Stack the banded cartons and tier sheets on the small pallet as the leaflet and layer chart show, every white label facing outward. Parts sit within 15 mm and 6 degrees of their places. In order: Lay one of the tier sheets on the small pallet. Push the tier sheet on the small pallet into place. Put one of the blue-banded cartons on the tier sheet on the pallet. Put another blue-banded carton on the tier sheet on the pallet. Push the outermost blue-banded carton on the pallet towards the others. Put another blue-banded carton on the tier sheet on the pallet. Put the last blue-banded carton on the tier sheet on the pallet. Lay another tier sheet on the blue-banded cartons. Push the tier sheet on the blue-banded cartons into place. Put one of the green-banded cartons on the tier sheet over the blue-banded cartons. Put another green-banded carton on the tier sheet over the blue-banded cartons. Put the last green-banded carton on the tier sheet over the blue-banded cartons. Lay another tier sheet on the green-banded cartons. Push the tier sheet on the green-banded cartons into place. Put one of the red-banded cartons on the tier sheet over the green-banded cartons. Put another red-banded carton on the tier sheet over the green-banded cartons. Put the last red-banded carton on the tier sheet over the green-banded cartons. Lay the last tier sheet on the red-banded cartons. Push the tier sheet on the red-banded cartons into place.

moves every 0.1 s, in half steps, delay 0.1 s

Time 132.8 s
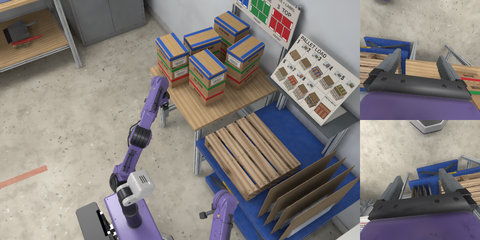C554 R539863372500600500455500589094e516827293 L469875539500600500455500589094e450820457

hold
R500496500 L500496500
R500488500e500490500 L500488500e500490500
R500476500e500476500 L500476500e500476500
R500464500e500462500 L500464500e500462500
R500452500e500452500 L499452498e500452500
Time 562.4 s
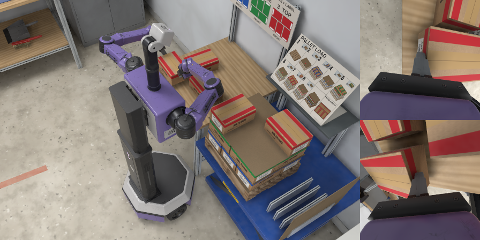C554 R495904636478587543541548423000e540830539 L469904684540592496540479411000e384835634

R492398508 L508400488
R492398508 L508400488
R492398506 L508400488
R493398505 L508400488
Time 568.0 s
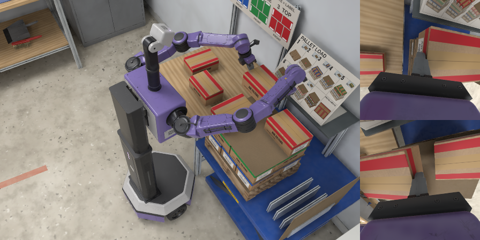C554 R624838529489597520548523415000e567801465 L596838577540592497543479412000e497807605

hold
hold
R489508511 L501508487
R489520511 L499522487
R488546512 L497548488497502497500
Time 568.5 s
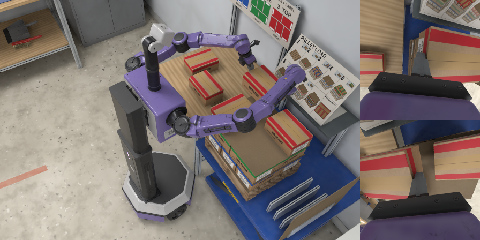C554 R624839529490597520548522415000e567802464 L596838577540592497543479412000e497808605

R489568511 L499570487
R489588511 L499590487
R489596509 L501596487
R488588507 L498590486
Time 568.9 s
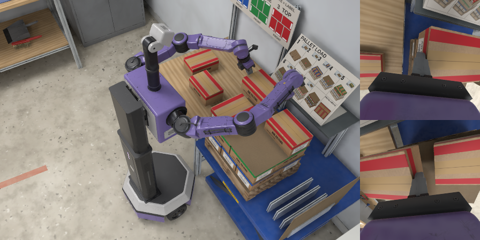C554 R624850529490597520548522415000e568807461 L596850577540592497543479412000e497815610

R485576506 L496576484
R483556505 L493558483
R481544506 L493544483
R483532505 L493534483
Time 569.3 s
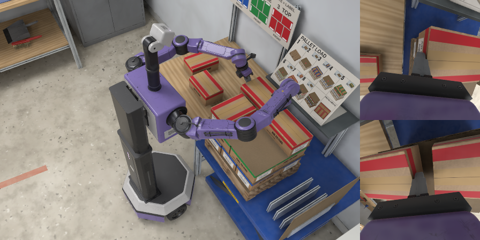C554 R623863528489597520548522415000e569812458 L595863577540592497543479412000e497820613

R483526507 L495528483
R486518508 L498520484
R488512507 L499512487
R494504500 L496504495
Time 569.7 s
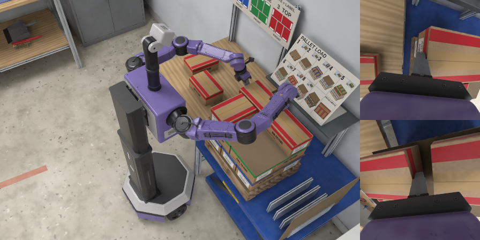C554 R622868528489597520548522415000e569813457 L594868576540592497543479412000e496822614

R500498494503498503500 L492500501
R503486492 L493500503
R503472492
R505448491 L500500500
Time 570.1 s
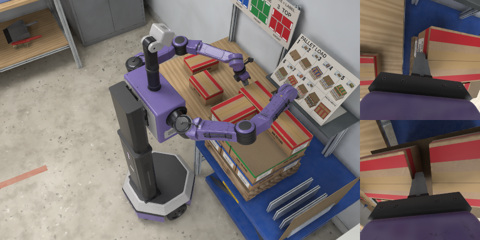C554 R622868527488597521549524416000e569813456 L593868576541591496542477412000e495823616

R504432490 L504500494
R510432483 L509500485
R515446474 L513500475
R518462466 L517500469
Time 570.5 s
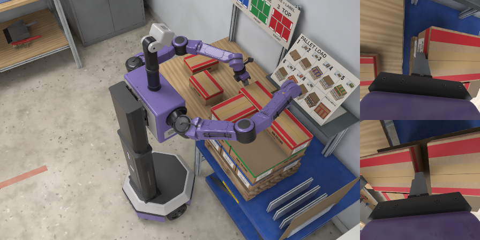C554 R623857525488597521549524416000e568809456 L594868575541591496542477412000e496823614

R521470463 L518500466
R517478469 L516500472
R512484478 L512500478
R508492488
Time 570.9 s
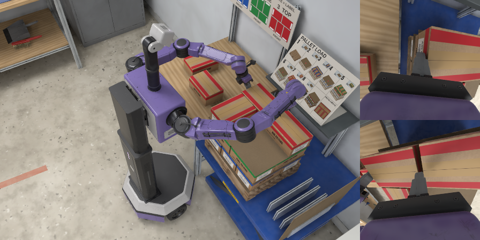C554 R626853519488597521549525416000e567808456 L597868570541591496542477412000e499823609

hold
hold
hold
L501500502
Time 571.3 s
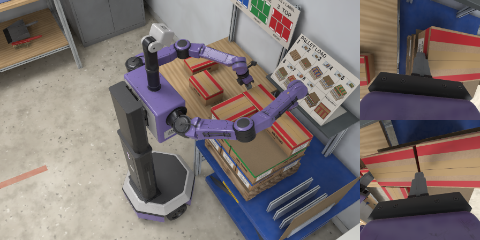C554 R627852518488597521549524416000e567808456 L597868569541591496542477412000e499823608

L497498503
L498490505
L496478506
L495456509
R501498502 L493438509
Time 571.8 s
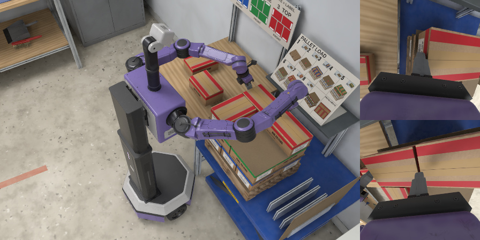C554 R627852518488597521549524416000e567808456 L597866570541591496542477412000e499821609

R503498507502496495500 L491428510502496499500
R506500515504492490500 L489430509504490498500e492468501
R510502528508484482500 L483448511507482497500
R516504539510478476500 L478466514508476494500
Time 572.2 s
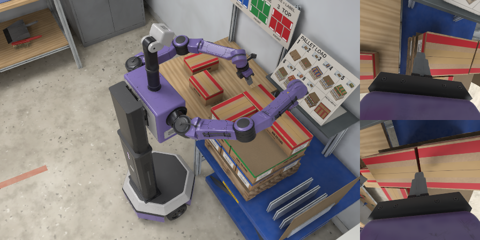C554 R628852520492597523553523419000e567808456 L595854572542591499546478414000e497816609

R519504551513474473500 L473486518510470494500
R522504558516472470500 L472496520513468495500
R522504562519470468500 L471504519514466496500
R522504562521470467500 L472504516514466496500
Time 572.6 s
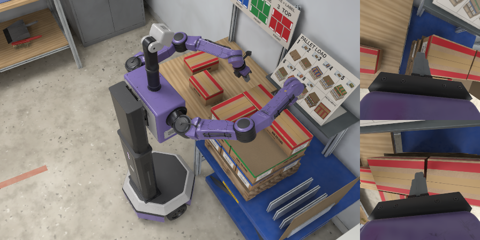C554 R632853529503596529569519430000e568810457 L591853575544589513559482422000e495812612

R519504557523472471500 L475504513512468497500
R517504551520476474500 L478504509512472497500
R512502540516482482500 L483504507508478499500
R508500529512488486500 L489502505506484500500
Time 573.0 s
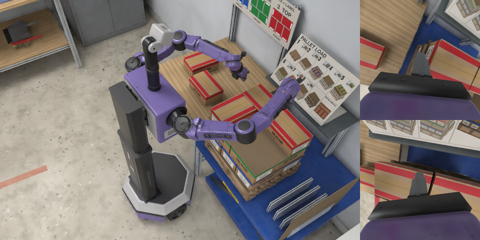C554 R635854538512590541581515443000e569812457 L587853577542587526572485432000e495810611

hold
R500500506 L496500502
hold
hold
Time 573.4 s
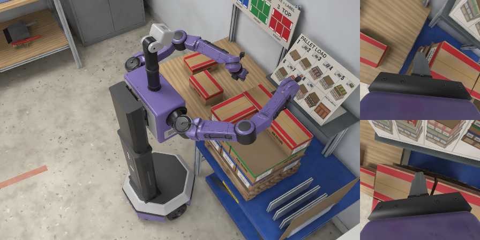C554 R635854540514589544583514446000e569813456 L586854577541586529574486434000e495809610

hold
B499500501
B494500510
B485500525
R496496502 L496498502 B474499543
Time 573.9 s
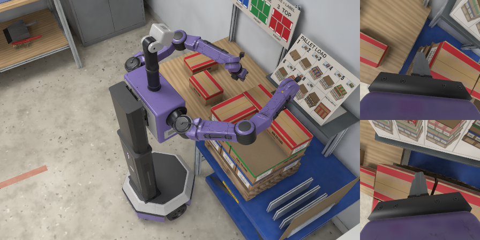C554 R634854542513589544583514447000e568813458 L584854578541587529575486436000e490809610

R493494503 B465498558
R491494504 L490494502 B458497568
R495496504 B456497571
L498498501 B457497568
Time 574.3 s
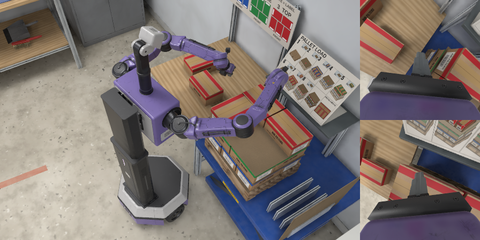C554 R616854563506589546591514461000e565813470 L560854591535587536585486449000e461809606

R502500499 L502500499 B461498561
R502502499 B468499549
L502502499 B478499534
R504502498 L504502498 B490500518
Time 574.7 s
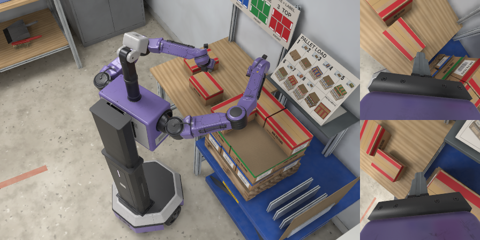C554 R594853580499589546596514477000e561813479 L535853598530586541592486463000e437809598

R506504500 B504500512
R508504499 L509504501 B520500521
R504504505 L507504506 B534501540
B546502557
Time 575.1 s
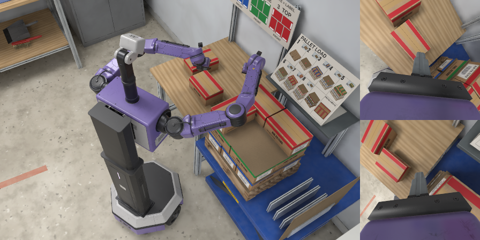C554 R592853589496588547597514482000e565813492 L532853604527586543594486468000e435809603

R495504515 L495504515 B554503567
B558504571
B557503569
B552503561
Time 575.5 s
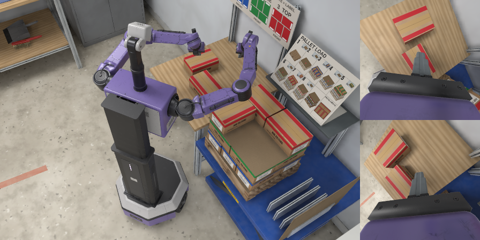C554 R582854639487589544599514501000e574813538 L521854643518587547598486487000e425809622

B542502550
L500496494 B529501536
R499494492 L499496492 B513500516
R504494488 L504494488
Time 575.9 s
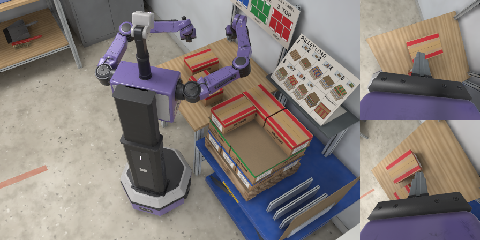C554 R571854670482589542598514513000e576813562 L510854666513587548599486499000e419809631

hold
R503496492
hold
hold
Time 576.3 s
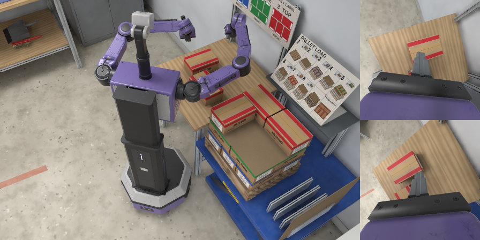C554 R571853669482589542598514513000e576813563 L510853665512586549599486499000e419809631

hold
L498498496
hold
hold
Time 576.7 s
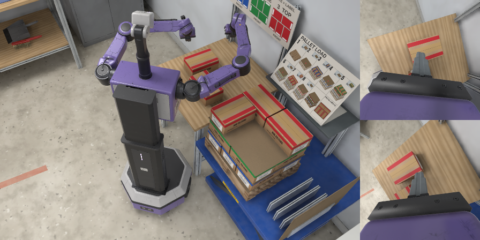C554 R571853670482589542598514513000e576813563 L510853665512586549599486499000e419809631

hold
hold
hold
R498500505504498500500 L497500499501496502500
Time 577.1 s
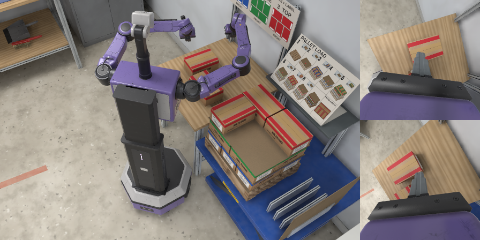C554 R571854670482589542598514513000e576813563 L509854666512586549599486499000e419809631

R493500514508494499500 L494502500503492501500
R485502532515488500500 L488502503505486502500
R479504548523482499500 L483504505508478503500
R470506562530476500500 L476506506509472507500
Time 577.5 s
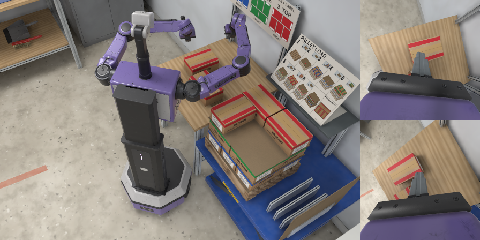C554 R570854673480586546598513518000e576814565 L508854666509586551599487504000e420808630

R462506574538474502500 L474508506510466509500
R455504579538472504500 L473506507511462511500
R452506583541472505500 L473508507511462511500
R452514576537474506500 L473516507511464511500
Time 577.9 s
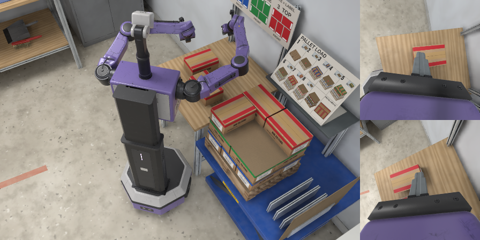C554 R564855685471576558593509534000e574819570 L504855667495583556597491523000e424806627

R457528568534476508500 L474528506510468509500
R464552550525482507500 L483552505508476508500
R475574534518488506500 L488576503504484505500
R488598518 L494598500
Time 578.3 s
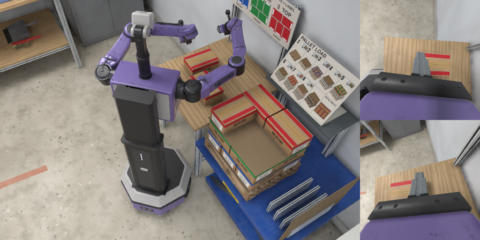C554 R557860696461564566588505548000e571827576 L500861668481579558592494539000e429809626

R495610509505498502500 L496610502
R499618503 L497618499
R500618500 L499618498
R499610498 L499612498
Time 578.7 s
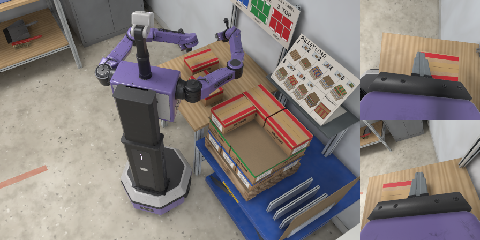C554 R556878697459561567587505549000e570836577 L500879668479579558591494541000e430819628

R499598498 L502598499
R499574498 L500574500
R500552500 L499550498
L499526498
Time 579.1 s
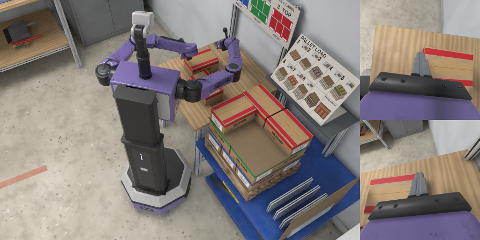C554 R556894697459561567587505549000e568843579 L500895668479579558591494541000e432827628

R500512500
hold
hold
hold
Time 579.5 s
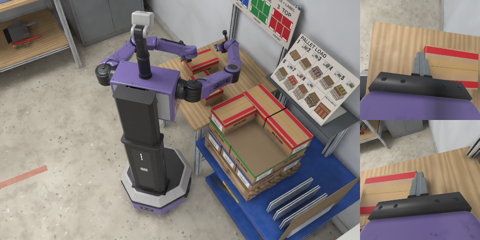C554 R556896697459561567587504549000e568844579 L500897668479579558591494540000e432828628

hold
R500508500 L501510502
R501522502 L502524504
R502548504 L502548506
R500568506 L503568507
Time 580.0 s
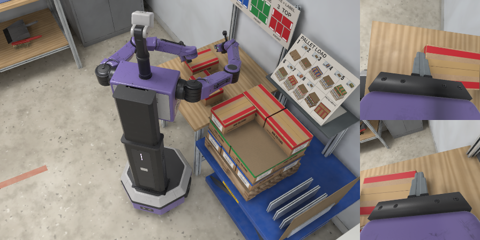C554 R556899697459561567587504549000e567846580 L500900668479579558591494541000e432830627

R497578503 L506576508
R496572500 L508572508
R492552497 L509552505500500500500
R491530493 L508530503
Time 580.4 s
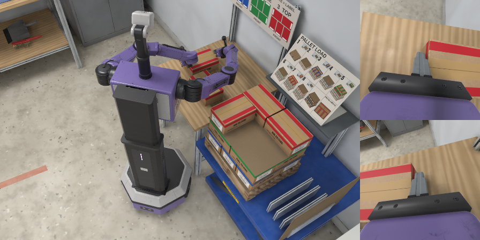C554 R555911698459562567587505549000e562852582 L501912670479579558591495541000e436839625

R483512490 L513512505
R476504488 L516504508
R480502489 L515500509
L511500506
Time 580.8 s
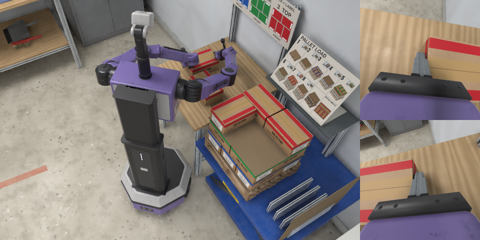C554 R554913696460561568587503548000e564852580 L503914671478579558591495541000e438841623

hold
R481502497
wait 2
R484494498 L506492504
R484484498 L506482504
R484464498 L508462503
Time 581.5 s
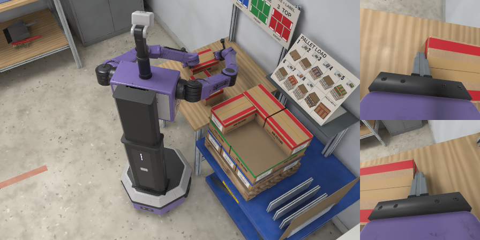C554 R554912696460561568587503548000e565852580 L503914671479579558591495541000e438841623

R483444496 L508440503
R481424497 L507420501
R481412495 L505406502
R481406497 L505400502
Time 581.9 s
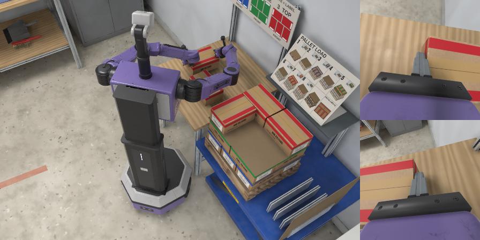C554 R554903696460562568588503548000e568846578 L503905671479579558591495541000e436834625

R483404496 L506398504
R483402496 L507398501
R483402496 L507398501
R481400497 L506398504
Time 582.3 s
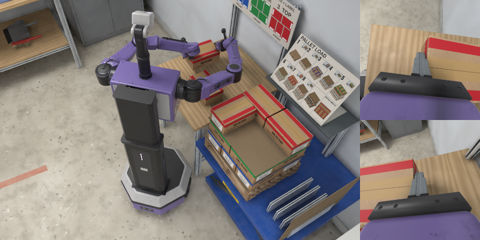C554 R554888696460562568588503548000e571838576 L503889671479579558591495541000e434824626

R481400497 L505398502
R483400496 L506398504
R483402496 L507398501
R483402496 L507398501
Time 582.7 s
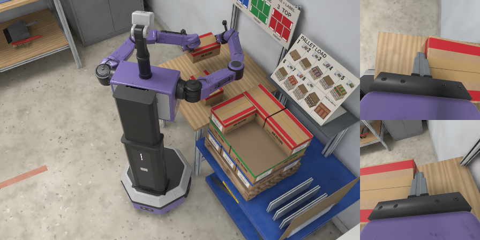C554 R554872696460562568587503548000e572831575 L503873671479579558591495541000e433815625

R483402496 L505398502
R481400497 L505398502
R481398497 L505398502
R481398497 L505398502
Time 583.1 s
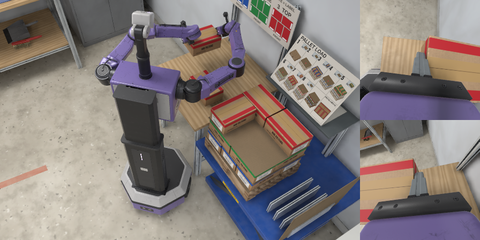C554 R554857696460562568587504548000e572825575 L503857671479579558591495541000e433807623

R483400496 L504400500
R484410487501502502500 L502408499500504500500
R484420476501508502500 L497420499500510500500
R484440457501520502500 L491440499500520500500
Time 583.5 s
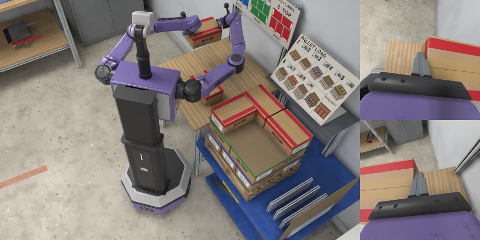C554 R554841696461562568588504547000e571819574 L503842671479579558592495540000e432800620

R485458439501528502500 L486460497499530498500
R484476420501538502500 L481476495499540498500
R481486408501542502500 L480488493499546498500
R479494403501546502500 L482492492499548498500
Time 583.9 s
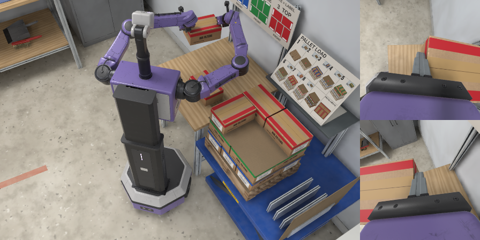C554 R555835688471562573594503534000e576816565 L500836671487579560596495527000e425797623

R476496400501548502500 L485496491499550498500
R473498399501548502500 L490496491500550500500
R471496399501548502500 L494498490500550500500
R470496406501544502500 L497498488499546498500
